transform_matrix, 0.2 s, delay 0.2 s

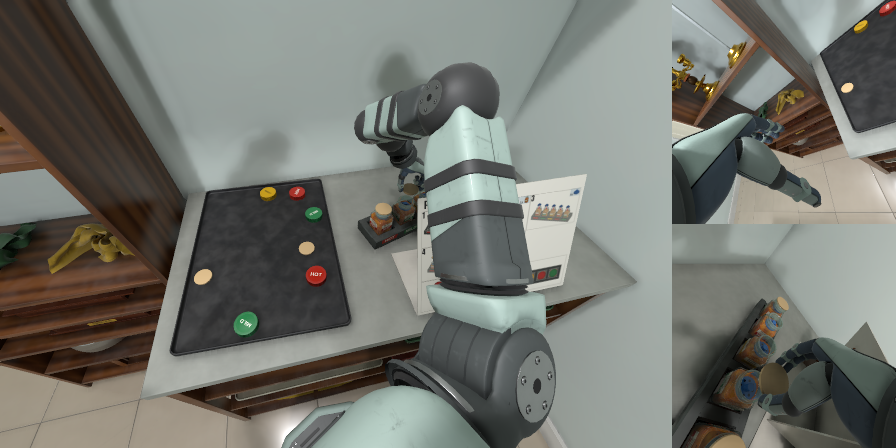R 416 -565 161, -1 1 -100, -45 -89 0, 42, tips 13 10 104, 20 64 106, 5 65 105, -8 36 48. L 379 228 321, 0 0 -100, -100 0 0, 81, tips 13 10 103, 18 -89 104, 3 -89 105, -11 -90 102. Base. Head -39 49. Camera 114 -49 640, 51 -41 -75, -63 -78 0
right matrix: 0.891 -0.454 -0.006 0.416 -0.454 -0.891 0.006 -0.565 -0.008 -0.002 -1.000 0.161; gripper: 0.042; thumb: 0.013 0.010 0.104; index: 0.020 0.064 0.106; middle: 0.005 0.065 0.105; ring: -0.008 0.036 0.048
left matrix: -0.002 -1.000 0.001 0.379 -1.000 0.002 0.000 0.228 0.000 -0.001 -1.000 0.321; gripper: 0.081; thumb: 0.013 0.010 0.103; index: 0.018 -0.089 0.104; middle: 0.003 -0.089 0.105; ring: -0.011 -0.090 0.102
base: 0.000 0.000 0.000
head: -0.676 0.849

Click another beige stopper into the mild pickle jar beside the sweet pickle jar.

right matrix: 0.891 -0.454 -0.005 0.419 -0.454 -0.891 0.007 -0.566 -0.008 -0.004 -1.000 0.130; gripper: 0.027; thumb: 0.013 0.018 0.104; index: 0.020 0.059 0.104; middle: 0.005 0.062 0.104
left matrix: -0.002 -1.000 -0.001 0.380 -1.000 0.002 0.000 0.228 0.000 0.001 -1.000 0.321
base: 0.000 0.000 -0.001
head: -0.674 0.849
